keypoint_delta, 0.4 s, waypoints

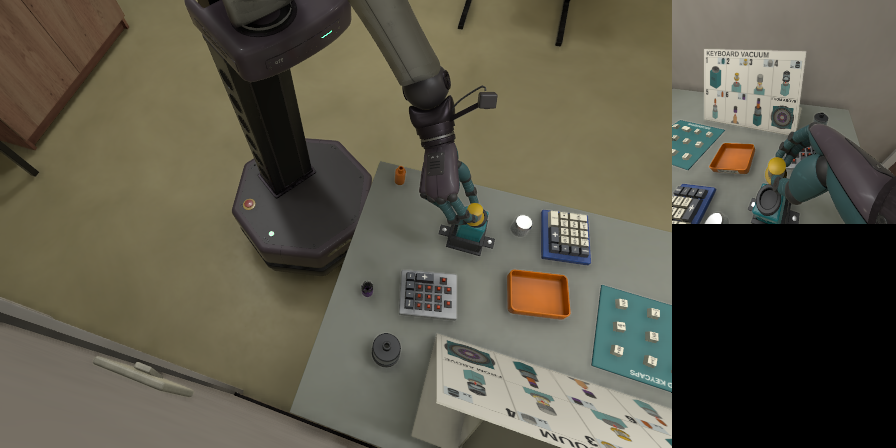R 197 721 379, 56 80 -23, -37 0 -93, 20, tips 15 28 124, 24 65 125, 6 61 125, -10 42 56, -22 42 51. Base. Camera 891, -6 89 44, 100 7 0

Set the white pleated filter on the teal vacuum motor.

R503505504494500486505500514t501514496i499493499m500493497r500500500l501499500 B500500500
